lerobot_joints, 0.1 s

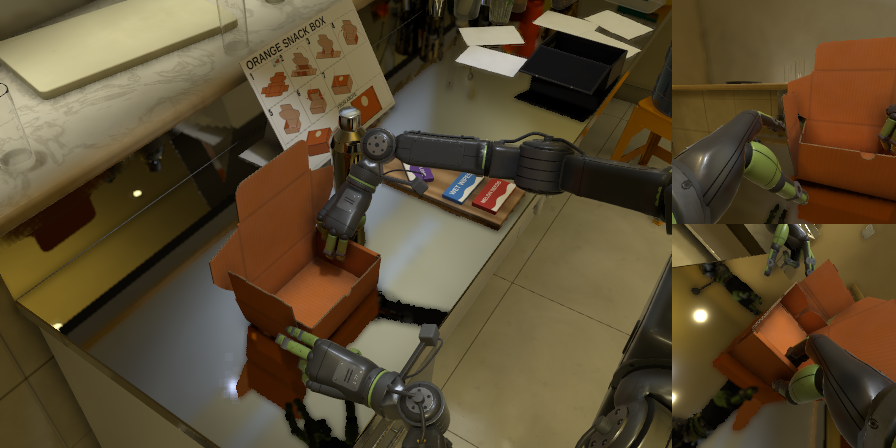R joints 69 18 -63 43 101 -71 -83, 617 -93 42, 16 8 -98, -7 100 7, 3, tips 16 35 124, 23 54 124, 5 53 123, -10 43 54, -22 41 51. L joints 19 40 -52 121 -36 -60 115, 505 133 79, 71 -38 -60, -70 -49 -52, 96, tips 15 13 123, 23 -97 127, 6 -106 126, -10 -40 66, -21 -39 60. Torso joints 389. Base. Camera 115 620 911, 43 -60 -67, -82 -58 -1
{"right_j1.pos": 69.1, "right_j2.pos": 18.0, "right_j3.pos": -63.3, "right_j4.pos": 43.3, "right_j5.pos": 100.8, "right_j6.pos": -70.7, "right_j7.pos": -83.3, "right_grip.pos": 4, "right_thumb_x.pos": 16.2, "right_thumb_y.pos": 35.3, "right_thumb_z.pos": 124.3, "right_index_x.pos": 22.8, "right_index_y.pos": 54.2, "right_index_z.pos": 123.5, "right_middle_x.pos": 5.5, "right_middle_y.pos": 53.2, "right_middle_z.pos": 122.7, "right_ring_x.pos": -10.4, "right_ring_y.pos": 43.3, "right_ring_z.pos": 54.4, "right_little_x.pos": -21.9, "right_little_y.pos": 41.5, "right_little_z.pos": 51.3, "left_j1.pos": 18.6, "left_j2.pos": 40.3, "left_j3.pos": -52.4, "left_j4.pos": 120.8, "left_j5.pos": -35.8, "left_j6.pos": -60.2, "left_j7.pos": 114.7, "left_grip.pos": 100, "left_thumb_x.pos": 15.4, "left_thumb_y.pos": 12.6, "left_thumb_z.pos": 122.8, "left_index_x.pos": 23.3, "left_index_y.pos": -96.5, "left_index_z.pos": 127.0, "left_middle_x.pos": 6.3, "left_middle_y.pos": -106.2, "left_middle_z.pos": 125.5, "left_ring_x.pos": -9.7, "left_ring_y.pos": -39.8, "left_ring_z.pos": 66.2, "left_little_x.pos": -21.0, "left_little_y.pos": -38.8, "left_little_z.pos": 59.9, "t1.pos": 389.1, "forward.pos": 0.0, "left.pos": 0.0, "turn_left.pos": 0.0}

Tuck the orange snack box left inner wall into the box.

{"right_j1.pos": 68.4, "right_j2.pos": 16.9, "right_j3.pos": -63.4, "right_j4.pos": 40.6, "right_j5.pos": 101.1, "right_j6.pos": -71.1, "right_j7.pos": -84.8, "right_grip.pos": 0, "right_thumb_x.pos": 19.2, "right_thumb_y.pos": 69.0, "right_thumb_z.pos": 107.9, "right_index_x.pos": 20.7, "right_index_y.pos": 42.6, "right_index_z.pos": 118.3, "right_middle_x.pos": 5.1, "right_middle_y.pos": 43.6, "right_middle_z.pos": 117.6, "right_ring_x.pos": -10.8, "right_ring_y.pos": 43.2, "right_ring_z.pos": 56.3, "right_little_x.pos": -21.5, "right_little_y.pos": 41.7, "right_little_z.pos": 51.6, "left_j1.pos": 20.6, "left_j2.pos": 39.6, "left_j3.pos": -52.2, "left_j4.pos": 119.9, "left_j5.pos": -32.4, "left_j6.pos": -60.2, "left_j7.pos": 112.7, "left_grip.pos": 100, "left_thumb_x.pos": 15.5, "left_thumb_y.pos": 12.6, "left_thumb_z.pos": 122.8, "left_index_x.pos": 23.4, "left_index_y.pos": -95.3, "left_index_z.pos": 127.2, "left_middle_x.pos": 6.3, "left_middle_y.pos": -106.2, "left_middle_z.pos": 125.5, "left_ring_x.pos": -9.7, "left_ring_y.pos": -39.8, "left_ring_z.pos": 65.6, "left_little_x.pos": -20.8, "left_little_y.pos": -38.7, "left_little_z.pos": 59.9, "t1.pos": 388.7, "forward.pos": 0.0, "left.pos": -0.1, "turn_left.pos": 0.0}
